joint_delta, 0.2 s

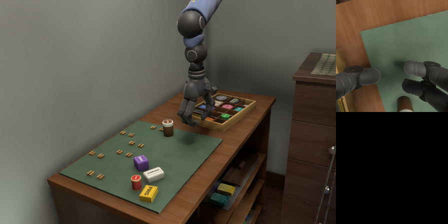R joints 92 28 -115 115 -69 -9 112, 620 -88 96, 0 -2 -100, 46 89 -2, 31, tips 0 -28 159, 15 26 161, -15 26 161. Torso joints 789. Camera 321 902 597, 36 -84 -40, -93 -36 -7

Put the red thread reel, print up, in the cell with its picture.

R499430514447504523515500t500500500i500500500m500500500 T496
